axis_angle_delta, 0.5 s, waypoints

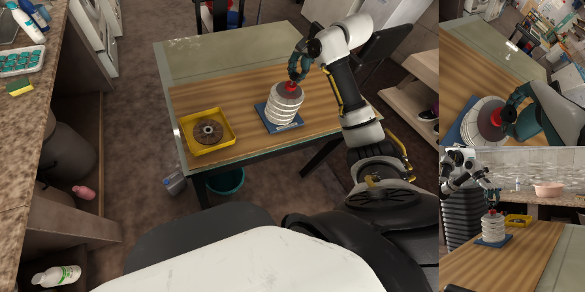R 513 -458 234, 0 0 -100, 100 -10 0, 30, tips 15 21 124, 24 66 125, 7 66 125, -11 43 56, -22 42 50. Base. Camera 69 -27 670, 48 -16 -86, -31 -95 0

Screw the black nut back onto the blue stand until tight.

position: 0.2 0.0 -0.4; rotation: -0.35 -0.68 -0.64 0.1; gripper: 1.4; thumb: 0.0 1.1 -0.2; index: -0.1 -0.5 -0.1; middle: 0.0 -0.6 -0.2; ring: 0.0 0.0 0.0; little: 0.1 0.0 0.1
base: 0.0 0.0 0.0
